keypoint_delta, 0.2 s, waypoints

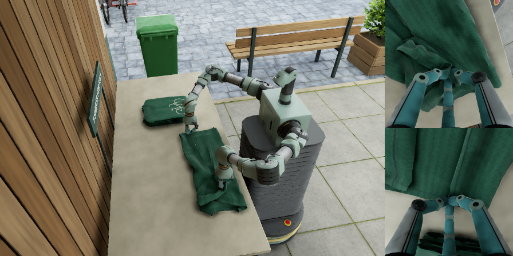R -65 1294 1459, -3 100 0, -100 -3 1, 0, tips 0 -9 144, 8 3 143, -4 4 143. L 121 1262 984, 0 100 0, 99 0 10, 1, tips 0 10 144, 5 -5 143, -5 -5 143. Base. Camera 2117, -2 65 76, 100 4 0

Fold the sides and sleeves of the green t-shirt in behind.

R501501500520500500479498500t500520487i474486478m523485479 L508509501520499501480499498t500478485i476516478m524516479 B501500500
